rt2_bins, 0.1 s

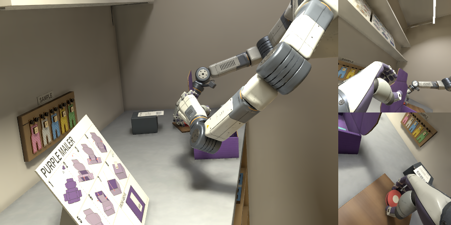R 575 -322 823, 0 0 -100, 76 65 0, 47, tips 16 13 124, 21 73 126, 4 77 125, -13 72 121, -28 90 109. L 442 171 1023, -13 -98 -12, -70 18 -69, 37, tips 15 -21 124, 21 -73 125, 4 -73 125, -13 -74 122, -27 -76 109. Base. Camera 248 1558 1335, 21 -95 -23, -98 -19 -8

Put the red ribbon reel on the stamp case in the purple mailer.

0 127 128 145 128 128 126 169 128 128 128 128 128 128 128 128 128 128 128 128 128 128 128 128 128 128 128 128 128 155 128 128 128 128 128 128 128 128 128 128 128 128 128 128 128 128 128 128
